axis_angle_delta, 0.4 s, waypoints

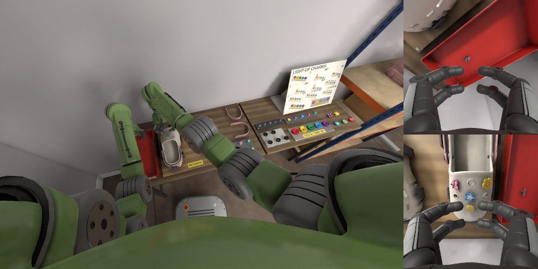R 527 162 114, -13 -3 -99, -20 98 0, 23, tips 18 -19 129, 18 20 130, -18 18 130, -18 -18 131. L 464 330 111, -1 14 -99, -91 41 6, 22, tips 19 19 131, 18 -19 131, -18 -19 130, -18 19 130. Base. Head -5 60. Camera 101 -3 778, 50 -4 -87, -9 -100 0

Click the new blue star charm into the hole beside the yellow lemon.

right position: 0.0 0.0 0.1; rotation: -0.64 0.65 -0.41 0.6; gripper: 2.1; thumb: 0.0 0.0 0.1; index: 0.0 -0.1 0.0; middle: 0.0 0.0 0.0; ring: 0.0 -0.1 0.0
left position: -0.1 0.0 0.0; gripper: 2.2; thumb: 0.0 0.0 0.0; index: 0.0 -0.1 0.0; middle: 0.0 0.1 0.0; ring: 0.0 -0.1 0.0
base: 0.0 0.0 0.0
head: 0.1 0.0
